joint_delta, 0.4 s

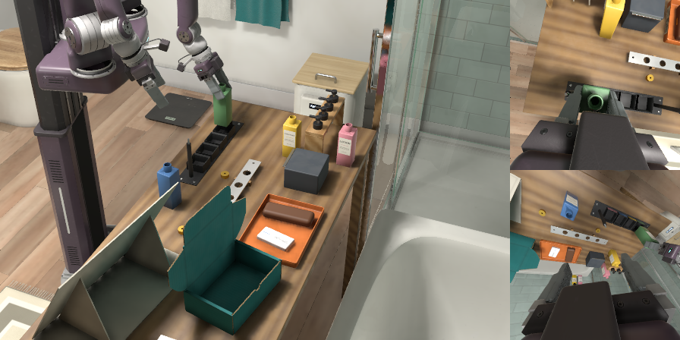R joints 44 -13 25 143 60 28 64, 287 -259 1175, 39 18 -90, -30 95 6, 94. L joints -25 21 52 108 11 -32 -1, 406 63 995, 49 -13 -86, -27 -96 0, 47. Torso joints 879. Base. Camera 743 -1857 2145, -10 79 -60, 99 12 0

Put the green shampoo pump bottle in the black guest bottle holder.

L501558522453493463508487
